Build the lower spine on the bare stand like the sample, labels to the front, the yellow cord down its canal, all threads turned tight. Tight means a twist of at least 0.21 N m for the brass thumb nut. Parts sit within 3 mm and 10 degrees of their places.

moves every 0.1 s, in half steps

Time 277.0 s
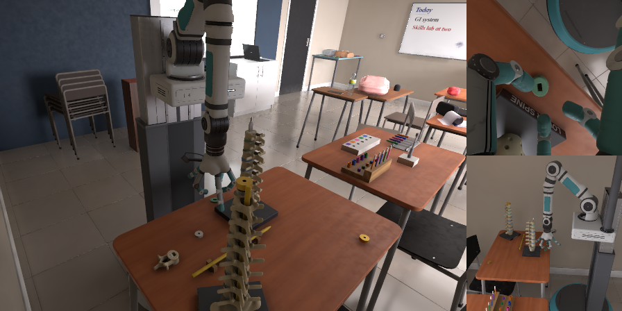C526 R491635450500600500584500555046t500469632i611464631m518525633r482525633l390464632e487471457

R498532501
R498532501
R498528501
R499522503
R499512503
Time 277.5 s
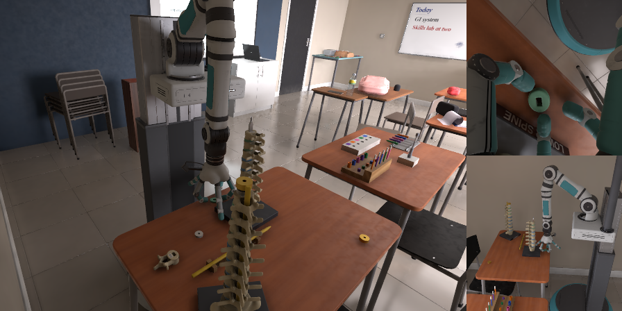C526 R491643450500600501584500555046t500469632i611464631m518525633r482525633l390464632e490479453

R498504501
R494498496499496498500
R489498491499492498500
R487498487500486500500
R488500485500480500500i501500498m499498500r501499500l497499497
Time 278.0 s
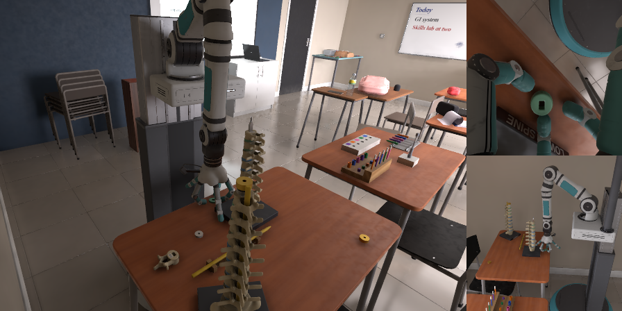C526 R489644449500600500580500559046t500469632i611464631m518525633r482525633l390464632e488479451

R488498483500478500500t500499501m500499500r501500500
R488498485500480500500t500502500i501500499m499498499r502498499l498499498
R494498489498486501500t500501500i503499497m499499500r501499500l497499497
Rt500499500
Rt500501499i503499497m499498499r501499499l498499498
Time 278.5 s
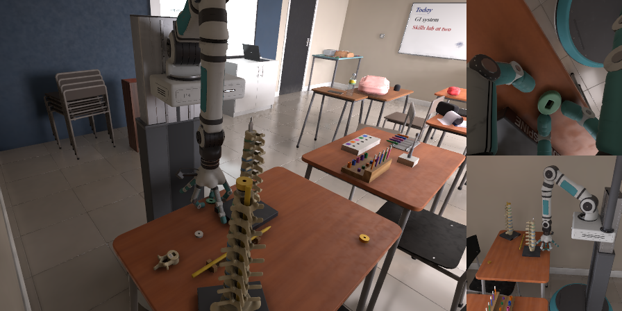C526 R487644445500600500571500571043t500469633i609465632m517523633r483524632l390464632e485479450

Rt500503498i499500500m498497498r502497498l501500500
Rt500502500i503499497m500500501r500499500l497499497
R497500503t500499500m500500501
R496500506t500501500i503499497m498498500r501498500l497499497
Rt500502499i499500501m497497498r502497499l501501501
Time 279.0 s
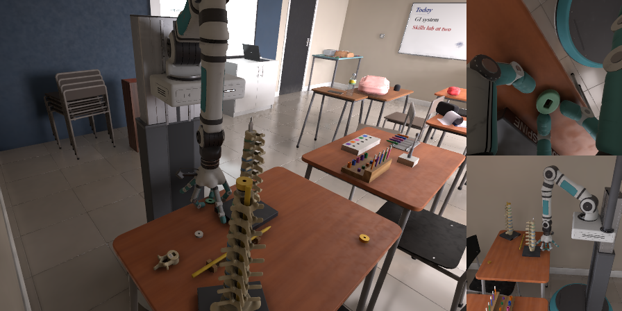C526 R487644446500600500571500571040t500470632i609465633m516522632r484522632l391464633e485479450

Rt500499501i504499496m499499500r500500501l496499496
Rt500501501m498498501r502498501
Rt500504501m498497501r502497501
Rt500505500r503496500
Rt500505500m497496500r503496500
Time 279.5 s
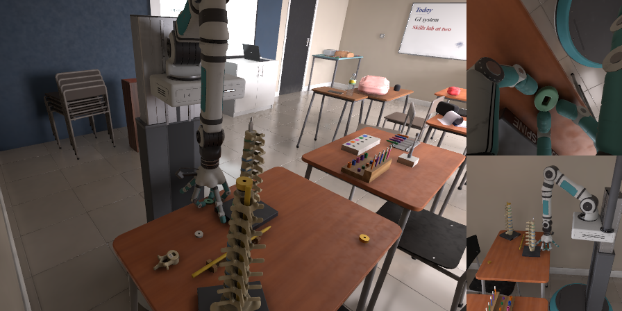C526 R487644446500600500571500570031t500475632i608465633m513518633r486518633l391465633e485479450

Rt500505500m497496500r503496500
Rt500504500m497496500r503496500
Rt500500499m500499500r501500500
Rt500501498i503499497m499498498r501498498l497499497
Rt500503497i500499500m498497497r502498497l501500500
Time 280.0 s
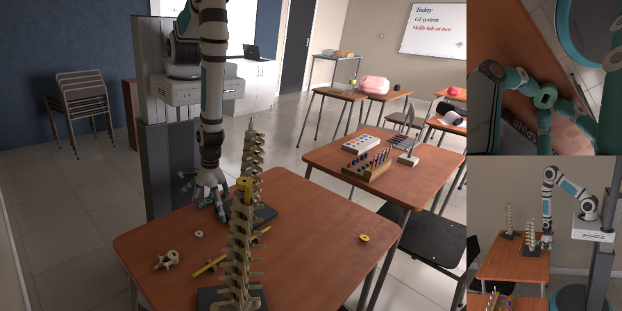C526 R487644446500600500571500570025t500477632i608465633m511516633r488516633l391465633e485479450

Ri498501502l503501503
Ri497501503l504501503
Ri496501503r502498499l504501503
R498492501i496501503
R499484503i497501502l506502504
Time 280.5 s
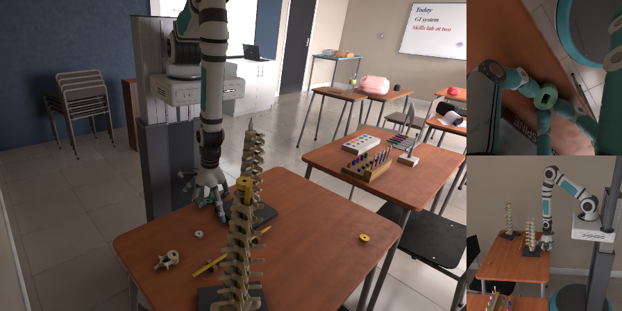C526 R487643446500600499571500570024t500477632i604466637m511515632r489515632l395466636e485479450

R499468503i497501502l505502504
R498454501t500503499m499498499r501499500l505502503
R498450501i498501501r501500500
R498454501l500500499
R500472500l501500500
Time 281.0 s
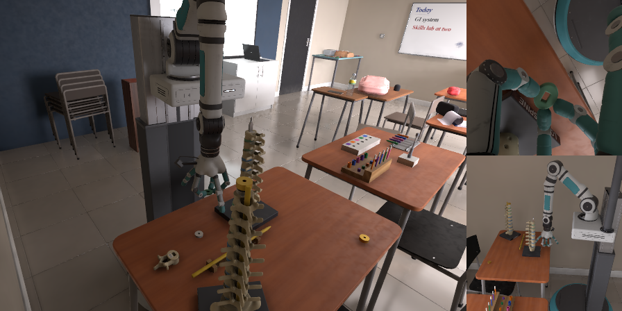C526 R487632446500600500571500570024t500478632i600468640m511515633r489515632l402468640e482469457

Ri499500500r500499500l499500500
hold
hold
hold
Ri501500500l499499499
hold
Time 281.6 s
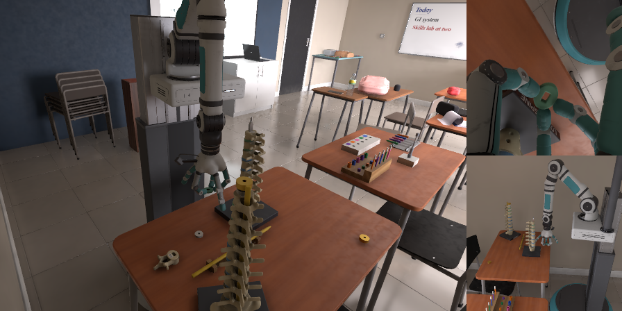C526 R487631446500600500571500570024t500478633i599468639m511516633r489515633l400468640e482468458

R499498503
hold
hold
R498500501l501501500
hold
R499488498500498500500
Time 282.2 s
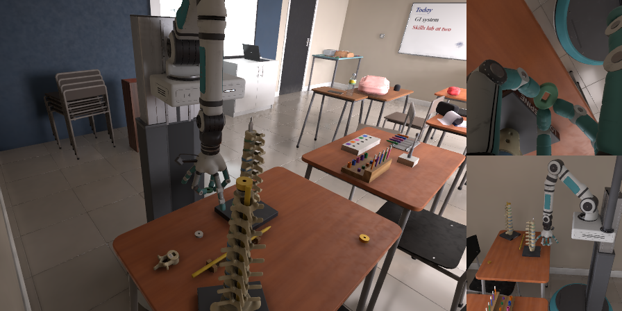C526 R487632446500600500571500570024t500478633i600468640m511516633r489515633l401468639e482468458

R501468491500492500500
R505440484500482500500
R508410474500474500500
R510390467500468500500
R511382464500464500500i499500500m499497498r502499499l501500501
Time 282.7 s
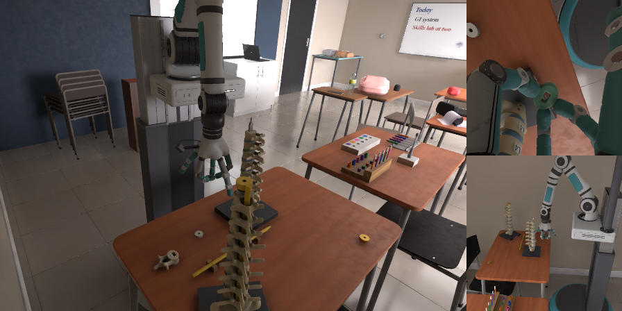C526 R489613440500600500557500582024t500478633i600468640m511516633r489515633l401468639e477454472

R513380464502464499500t500504498i498501501m499496498l502500502
R513380464502464499500i497501502l504501503
R512380462500464500500i496501502l504501503
R512378462500464500500r501498499
R516378467500464500500
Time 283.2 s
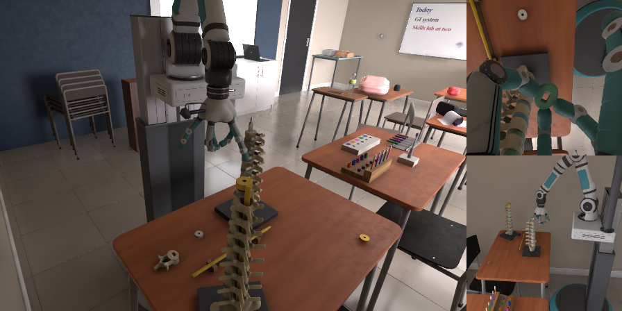C526 R493581430500600500526500597023t500478633i595469642m511515633r489515632l404469642e468442494

R523380473498462501500
R543392490494458502500t500504497i499500501
R568408513488452502500
R583438533484454501500
R584470547484462501500
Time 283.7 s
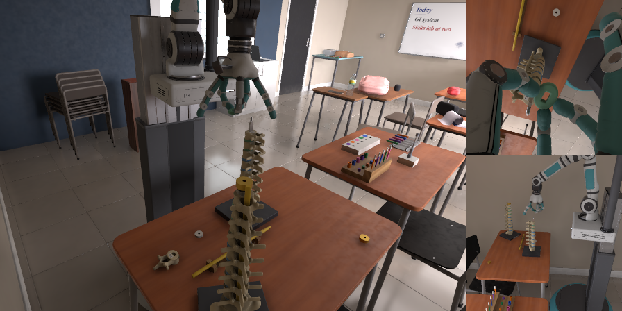C526 R507555430500600491486509599023t500478633i594469643m511515633r489515632l405469643e464438510

R565502543486474503500
R538524525492486501500
R516530509r501499499l499500499
R503522501t500503498i502500498m498497498r501500500l498499498
R498514501499500498500i504499498
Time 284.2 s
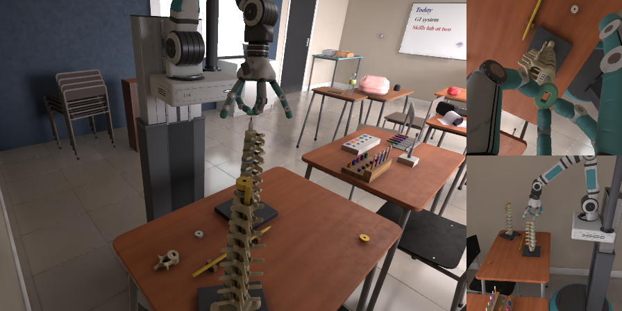C526 R518559436500599484473515595023t500478633i594469643m511515633r489515632l404469642e465438511

R496510501i505499497l497499498
R496506501r500499500
R496504499
hold
R498500501
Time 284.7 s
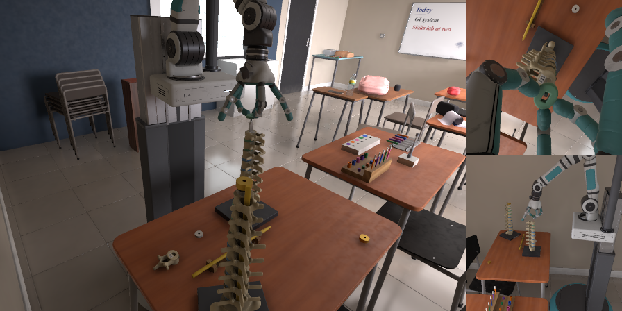C526 R517561436501599484473516595024t500478633i598468640m511515633r489515633l402468640e466438510

R498500501
hold
hold
hold
R498510501
R496520501499498498500
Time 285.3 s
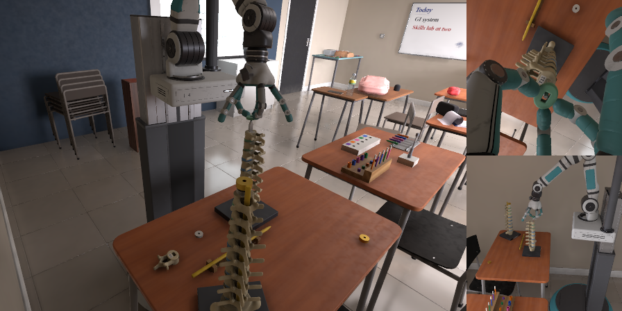C526 R518563436501599484473516595024t500478633i598468640m511515633r489515633l402468640e466438510

R496526501
R497526499
R497530499
R498530501t500502498i501500500m499498499r501500499l499500499
R498518501t500501500m500499500r501500500l499500500
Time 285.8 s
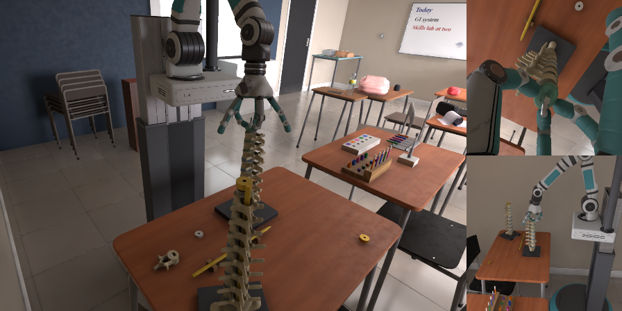C526 R517570436501599484473516595024t500478633i599468640m511516633r489515633l402468640e470439505

Rt500499500i499500500m500501500r499500500l501500500
R496498501499500498500i499500500r499501500l501500500
Rt500498500m501501500
Rt500498500m501501500r499502500
Rt500496500i507498495m504505500r496505500l493498496
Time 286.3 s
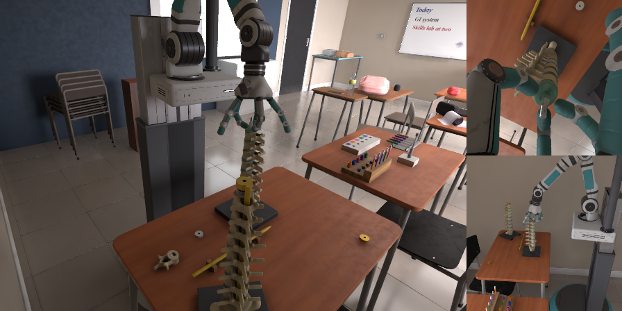C526 R517571436502599483473517595027t500476633i599468640m512517633r488516633l402468640e470439505

Rt500493500i509497493m505507500r495508500l489497493
Ri509497493m505507500r495507500l488496492
Rt500497500i507498495l492497493
Rl495499496
Ri503499497l497499497
Ri503499497l497499497
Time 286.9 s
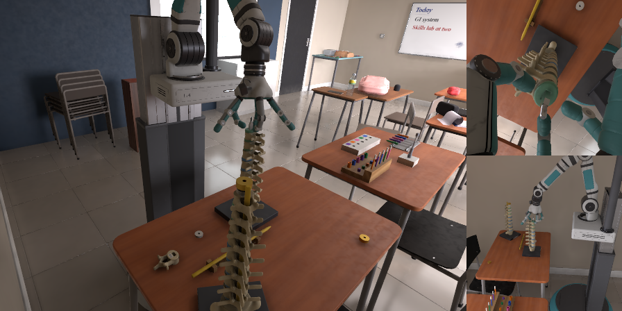C526 R517571436502599483473517595044t500470633i610465631m517524633r482524633l390464632e470439505

Rl497499497
Ri502499499l497499497
R498496501
R498488501
R498480501l497499497
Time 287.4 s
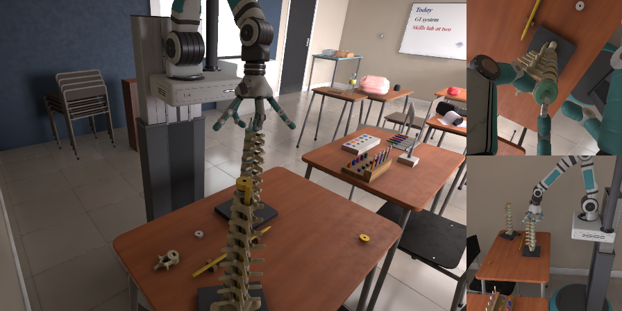C526 R517570436502599483473517595044t500470633i613463629m517524633r482524633l389464631e469439506

R498476501
R497476499
hold
hold
R498498501
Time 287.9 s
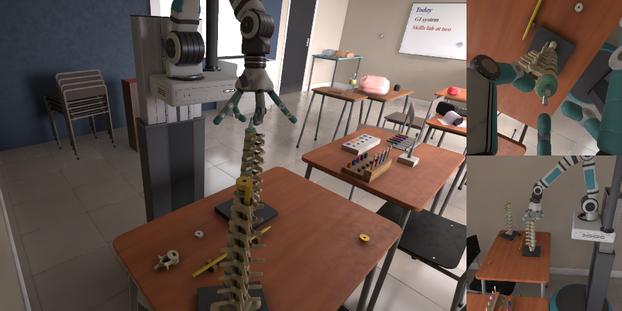C526 R517566436502599483473517595044t500470633i613464629m517524633r482524633l388464630e468439508

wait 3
Rt500498502i499500501m502502502r499502502l499500500
Rt500485510i493502506m509512510r491512510l506502505
Rt500466515i483505512m522530516r478530516l516505511
Rt500454513i477508515m530541512r470542512l523507515
Rt500458504i480507511m527536503r473537503l520507512
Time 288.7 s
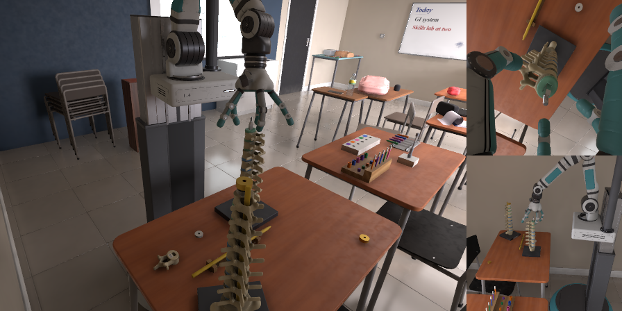C526 R518565436502599483473517595109t500438648i598468640m537551649r463551649l402468640e467439508

Rt500472498
Rm507509497
Rr498503499
hold
Rm500501500l501500500
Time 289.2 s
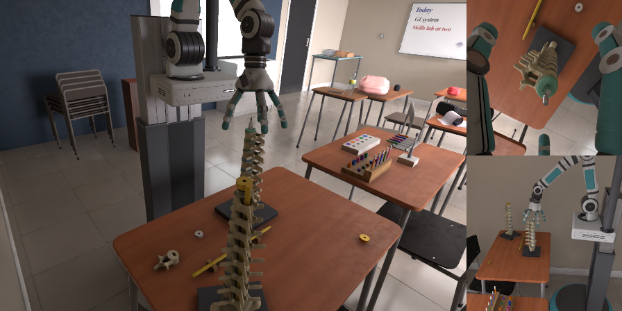C526 R518565436502599483473517595158t500410647i586472646m553572646r447573647l414472647e467439508

R492498494501508497500t500508500i495501501m497497500r502497500l504501500
R485494486502526495500t500512500i492502501m495494500r505494500l507502500
R474488475504550492500t500512500i490503500m494492500r506492500l509503500
R462484464502572489500t500508500i490503500m494492500r506492500l510503500
R455482456504586486500t500506500i490503500m494491500r506492500l510503500
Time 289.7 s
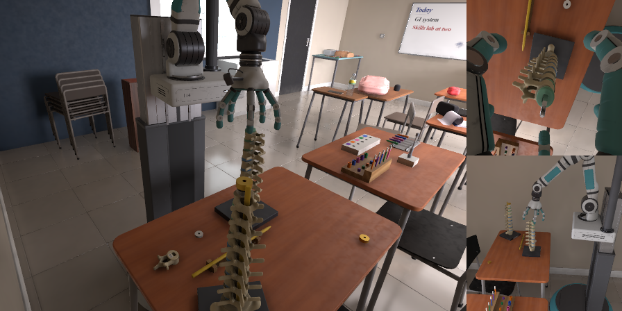C526 R513563431502599485508515599140t500424647i575475647m546564647r453564647l424476647e467439507

R455480454506592485500t500504500i490503500m494491500r506491500l510503500
R454480452506594487500t500504500i490504500m493491500r507491500l510503500
R453482455504594488500t500505500i490504500m493491500r507491500l510503500
R455484454504592488500t500506500i490504500m493491500r507491500l510503500
R457486455505592490500t500507500i489503500m493490500r507491500l510503500
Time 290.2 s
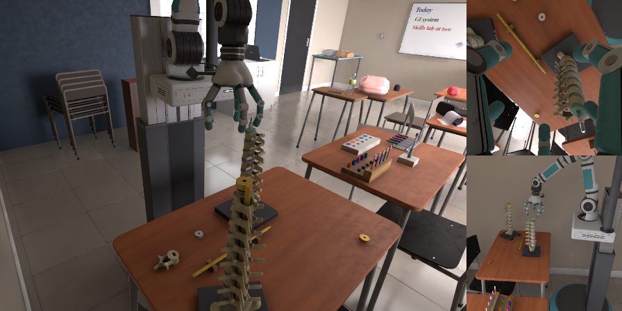C526 R501559418503599487582505557113t500432647i560481647m537551647r463551647l439480647e465439503

R458492457505594490500t500508500i489503500m493490500r507491500l510503500
R459498459505594490500t500508500i489503500m493490500r507490500l511504500
R461504460505594490500t500509500i489504500m493491500r507490500l511504500
R462510462505594490500t500508500i489504500m494491500r507490500l511504500
R464516464506594492500t500509500i495502500m497496500r503496500l505502500
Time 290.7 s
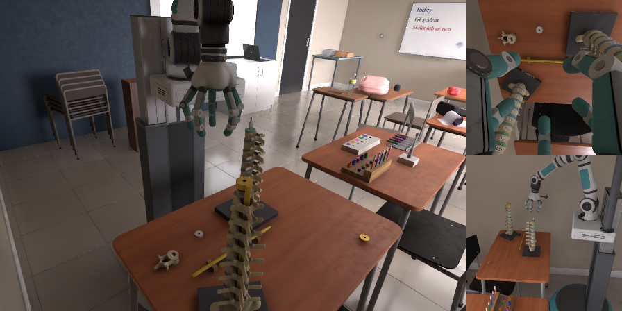C526 R491559407503600491596495473082t500444647i544486647m527537647r473537647l454485647e465441495

R465522465506594492500t500510500i495502500m498496500r503496500l506502500
R468528469506592492500t500511500m499498500
R469534471504594492500t500502499i496501499m498497499r502496499l504501499
R469538472504594494500t500504499i491503498m495493498r505493498l509503498
R472544474506594494500t500503500i499500500m499500500r500499500l501500500
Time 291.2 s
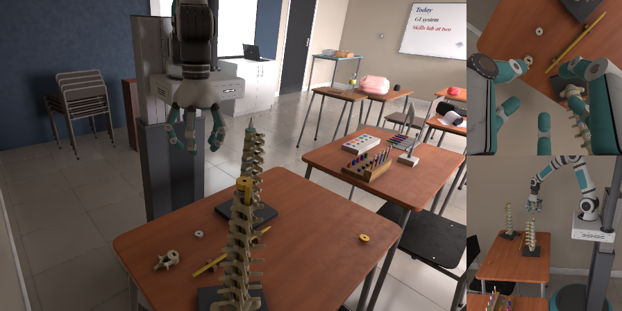C526 R482568398503600494540493409066t500454646i538488646m523532646r477531646l462488646e465446484

R474550473504594494500t500502500i498500500m499499500r501499500l502500500
R474554475504594494500t500505499i496501499m497497499r502497499l505501499
R474554475504594494500t500502500i502499500m502502500r498502500l498499500
R473554477505594496500m502503501
R474554475505594496500
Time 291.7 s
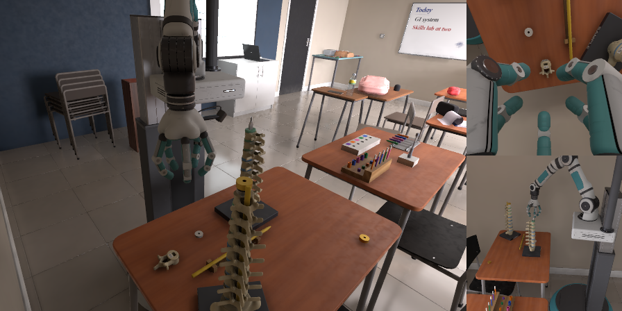C526 R476582391503600496455498411063t500459646i536488646m523531646r477531646l463488646e464453470

R475554477505596496500
R475554477506596498500
R474554475506594498500
R473554476506594498500
R475554477506594498500
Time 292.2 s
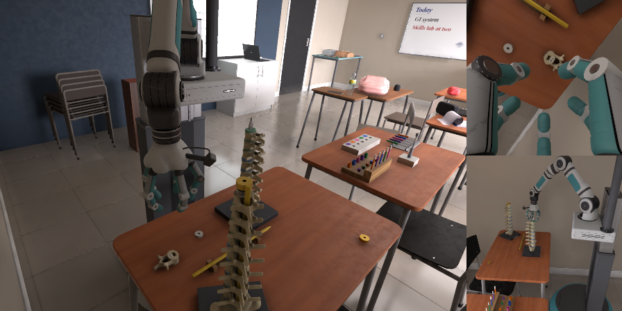C526 R469598384504600500402504479065t500459646i538487646m524533647r476532646l461487646e462464457

R475554477506594500500
R475554477504594501500
R475554477505594502500
R475554477505596502500
R477560476505592502500
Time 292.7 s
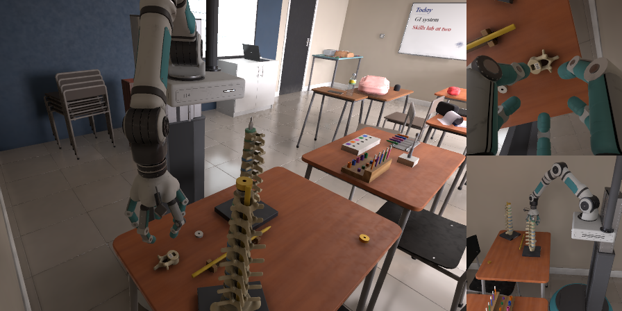C526 R462613377504600502422501562065t500459646i538487646m524533647r476533646l461487646e459477447

R480568479505584502500
R484566484504564501500
R489554493500538500500
R496534499498516501500
R501514502
